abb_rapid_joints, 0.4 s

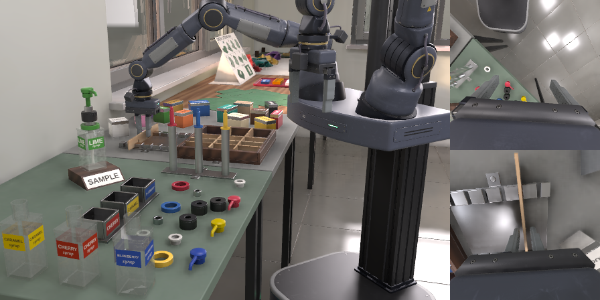R joints 15 66 -39 56 22 54 93, 550 -494 33, 0 0 -100, 71 -70 1, 22. L joints -4 16 -2 109 -23 58 15, 409 237 259, 0 0 -100, 0 100 0, 110. Torso joints 530. Base. Camera 1135 1141 495, -46 -84 -29, -87 49 0
T_ROB_R: MoveAbsJ [15.4,66.2,-38.8,56.1,22.1,53.5,92.9], vmax, fine, tool0;
T_ROB_R: g_MoveTo 22.0;
T_ROB_L: MoveAbsJ [-4.2,15.7,-2.1,109.3,-23.1,57.9,15.1], vmax, fine, tool0;
T_ROB_L: g_MoveTo 110.0;
Set_torso [530.0];
Set_base [0.0,0.0,0.0];

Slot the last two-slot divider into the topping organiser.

T_ROB_R: MoveAbsJ [15.5,66.4,-38.7,55.9,22.1,53.6,92.9], vmax, fine, tool0;
T_ROB_R: g_MoveTo 0.0;
